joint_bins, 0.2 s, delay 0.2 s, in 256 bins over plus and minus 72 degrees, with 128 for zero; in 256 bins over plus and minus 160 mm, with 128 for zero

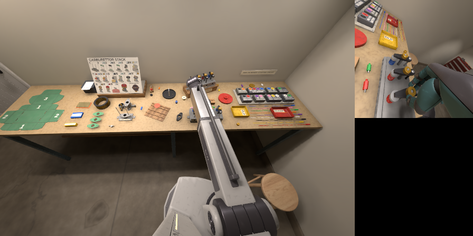R joints -27 87 211 -28 -112 127, 649 205 975, -1 0 -100, -26 -96 0, 18, tips 15 30 121, 24 62 123, 6 63 123, -8 29 64, -17 31 56. Torso joints 709. Base. Camera 23 197 1678, 54 19 -82, 34 -94 0

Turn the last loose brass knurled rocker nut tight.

126 128 107 120 141 105 58 128 127 128 128 129 128 128 129 128 128 128 128 128 128 129 128 128 128 128
